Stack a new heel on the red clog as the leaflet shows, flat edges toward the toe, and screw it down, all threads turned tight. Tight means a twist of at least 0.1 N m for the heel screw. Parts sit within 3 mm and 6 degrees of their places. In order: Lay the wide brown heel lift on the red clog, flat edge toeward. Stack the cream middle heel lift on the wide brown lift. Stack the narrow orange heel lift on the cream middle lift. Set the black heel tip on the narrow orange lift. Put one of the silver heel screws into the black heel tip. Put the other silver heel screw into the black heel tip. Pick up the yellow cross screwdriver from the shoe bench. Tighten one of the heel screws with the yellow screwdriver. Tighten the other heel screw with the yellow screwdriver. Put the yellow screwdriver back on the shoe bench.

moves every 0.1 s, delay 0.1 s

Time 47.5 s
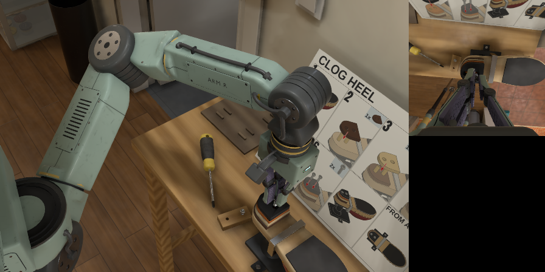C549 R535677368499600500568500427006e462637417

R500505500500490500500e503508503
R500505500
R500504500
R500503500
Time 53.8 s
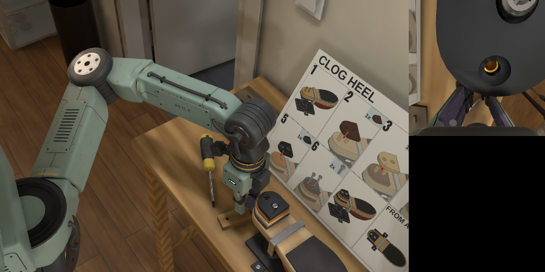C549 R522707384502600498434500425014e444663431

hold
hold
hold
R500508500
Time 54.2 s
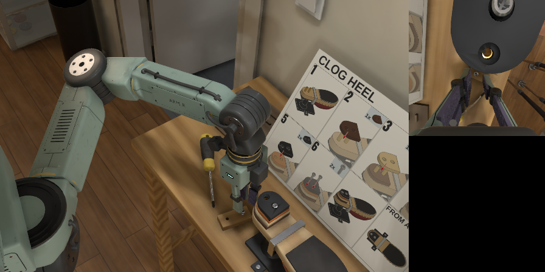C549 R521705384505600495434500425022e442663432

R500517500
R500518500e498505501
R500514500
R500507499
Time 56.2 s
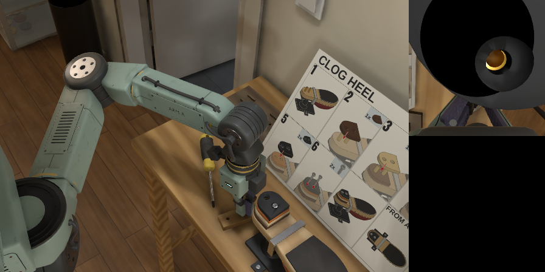C549 R521712384506600495434500425000e441666432

R500495502499500499515
R500495501
R500498500
hold
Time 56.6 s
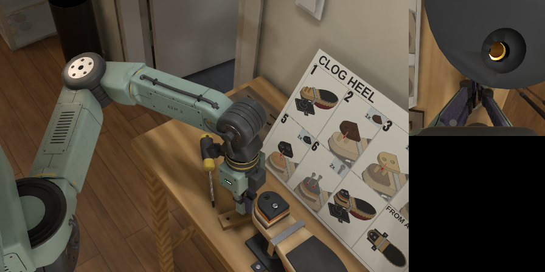C549 R521711384507600494434500425004e440666432

hold
hold
hold
R500503500
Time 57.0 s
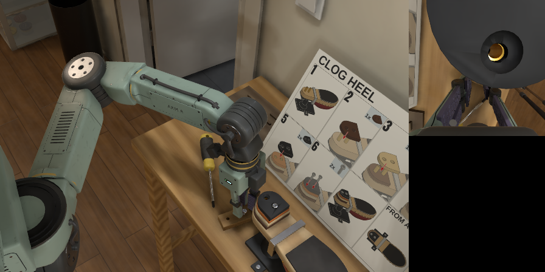C549 R521710384507600494434500425021e441666432

R500505500
R500505500
R500504500
hold
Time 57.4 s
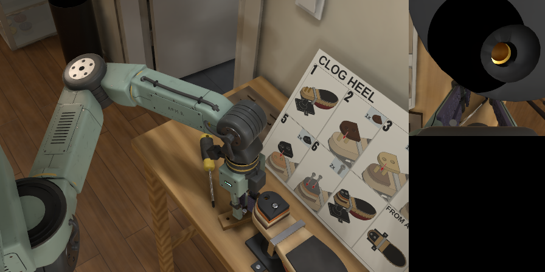C549 R521712384507600494434500425021e441667432

R500501500
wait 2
R501500500
R502500500500500500479
hold
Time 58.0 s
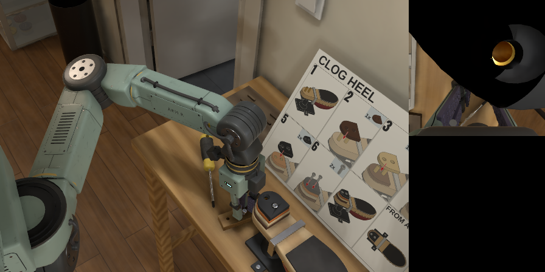C549 R522713384507600494434500425021e441668432

hold
hold
hold
hold
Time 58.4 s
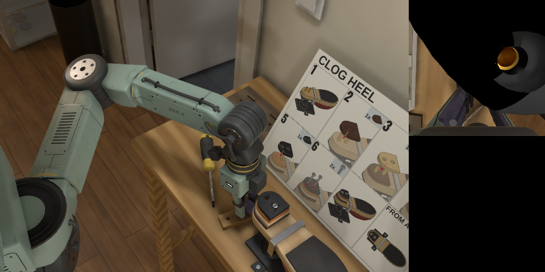C549 R522713384507600494434500425008e441668432

hold
hold
hold
hold
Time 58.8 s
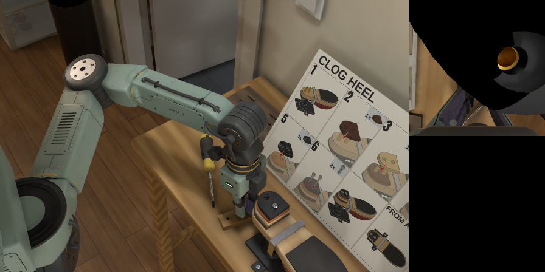C549 R522713384507600494434500425007e441668432

R500489500
R500476500
R501463500e503479496
R501454499501500500500e505473494
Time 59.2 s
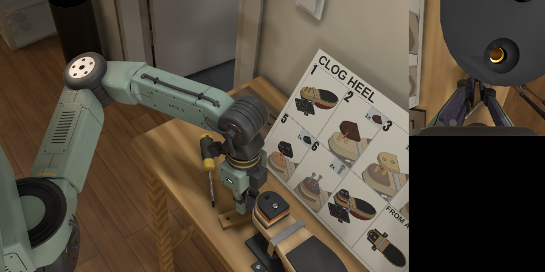C549 R522708384507600494434500425007e441665432

R503448496503499500500e509467491
R506448493504499500500e514465488
R509449490504499500500e518465485
R511454486504499501500e522467483
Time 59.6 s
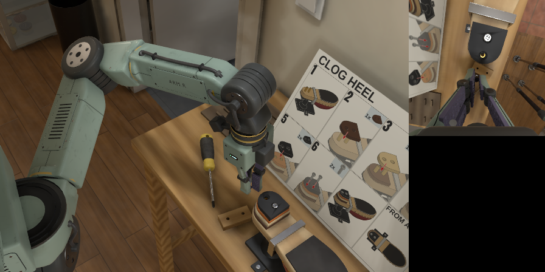C549 R523686383507600498434503425007e445652428

R515471480502499504500e528474482
R518490476500498506500
R513507484499499504500
R506513492499500502500
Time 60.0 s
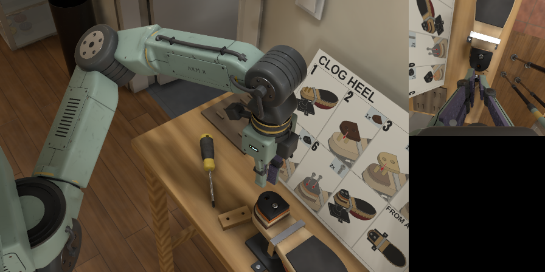C549 R530673375502600501436502423007e457641421

R501510498
hold
hold
hold
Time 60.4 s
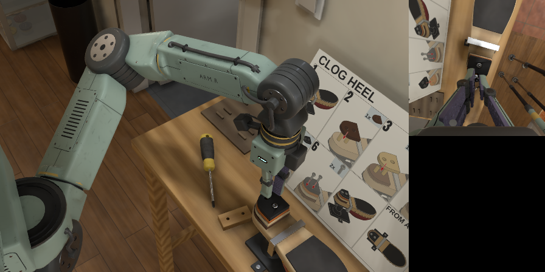C549 R531676373500600500436500423007e460642421

R499501501498499498500
R499501502496499495500
R498502502495500494500
R498502501496500495500
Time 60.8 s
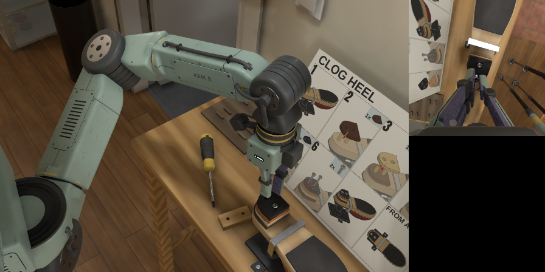C549 R531677373505600496437500423007e457644422

R499503500
R500503500499500500500
R500504500
R500504500
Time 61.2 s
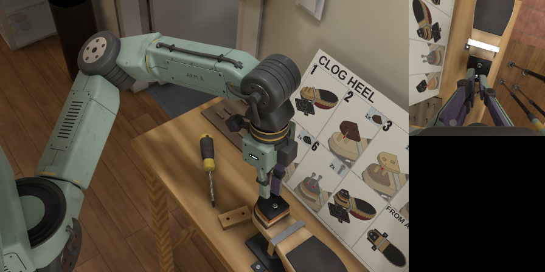C549 R530678373508599493436500423007e455647424

R500504500
R500503500e498498500
R500503500
R500503500
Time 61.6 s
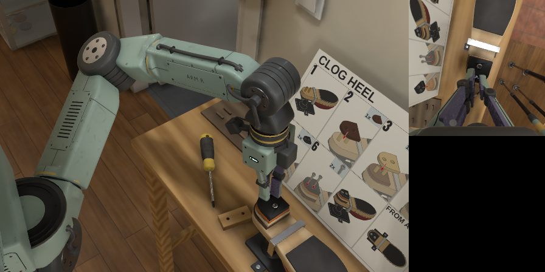C549 R530680373508599493436500423007e454647425

hold
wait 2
R500501500
R500502500
R500503500
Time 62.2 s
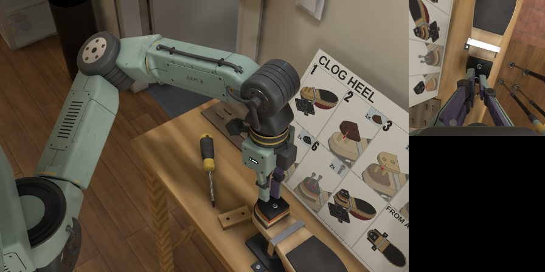C549 R530681373508599493436500423007e454648425

R500502500500500500511
R500501500
R500501500
hold
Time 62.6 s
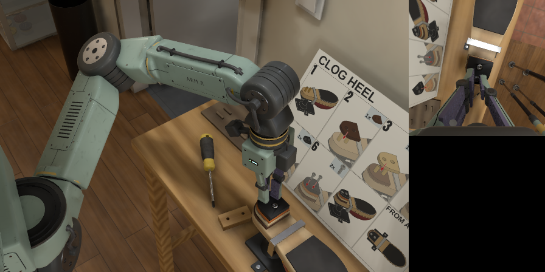C549 R530681373508599493436500423013e454648425

hold
hold
R500498500
R500491500e499491500
R500482500e499482500
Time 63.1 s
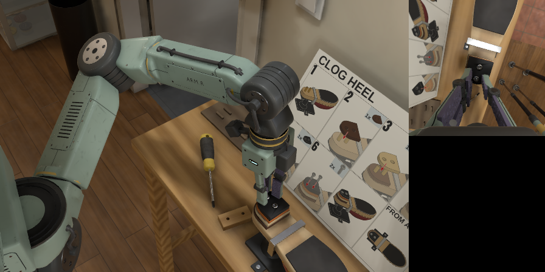C549 R530681373508599493436500423018e454648425

R500477500e499478500
R500477500e500479500
R500482500e500481500
R500489500e499486501
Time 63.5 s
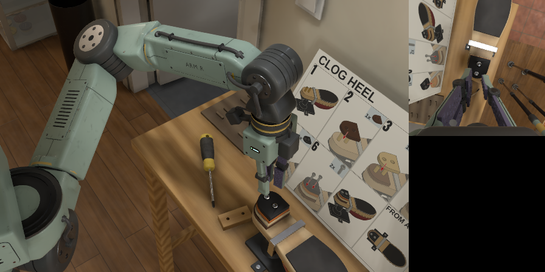C549 R530671373508599493436500423018e454637425

hold
hold
hold
hold
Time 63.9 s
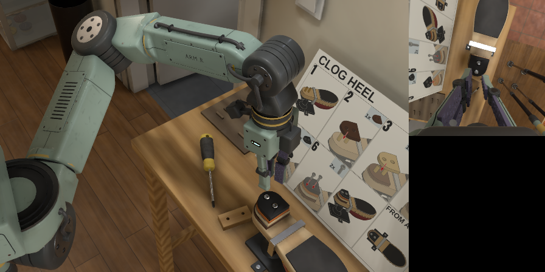C549 R530670373508599493436500423018e454636425

R500499500
R497501506502502499528
R491504516505506496500
R482508529508512494500
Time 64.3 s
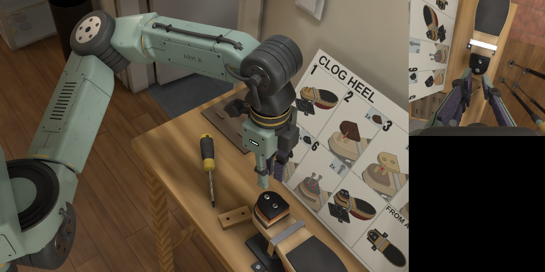C549 R529670375509599496434503425022e453636425

R475512541512517494500e459516513
R471517548514520494500e444511510
R470520549514520496500e439508505
R470524549513520498500e443517503
